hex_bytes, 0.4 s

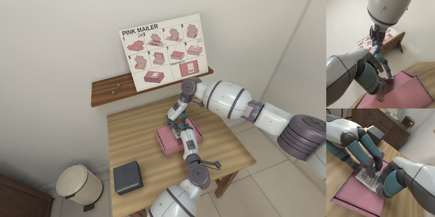R 21 680 526, 13 99 5, -94 14 -32, 13, tips 21 41 153, 30 73 154, 6 76 154. L 42 655 456, -20 59 78, 14 80 -58, 36, tips 22 -26 152, 30 -82 155, 6 -82 154. Base. Camera 1551, -8 71 70, 99 11 0

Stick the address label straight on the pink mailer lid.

800800800800800800BCA8008008008008117F4800800800800800800800800800BE88007C180F800800800800800800800800800
